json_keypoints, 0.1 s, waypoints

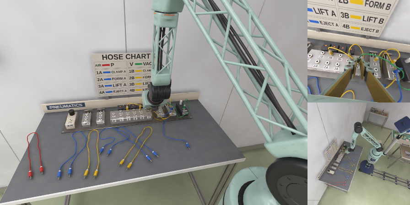R 223 -737 93, -2 -66 -75, -100 2 1, 12. Base. Camera 434 107 721, -23 -80 -56, -97 25 5
{"arm": {"points": [225.0, -658.0, 183.6, 238.6, -737.3, 93.3, 206.5, -736.7, 93.6]}, "base": [0.0, 0.0, 0.000]}

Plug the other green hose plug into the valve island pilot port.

{"arm": {"points": [225.7, -658.4, 180.1, 233.5, -737.5, 89.6, 213.0, -737.1, 89.8]}, "base": [-0.1, 0.8, 0.000]}
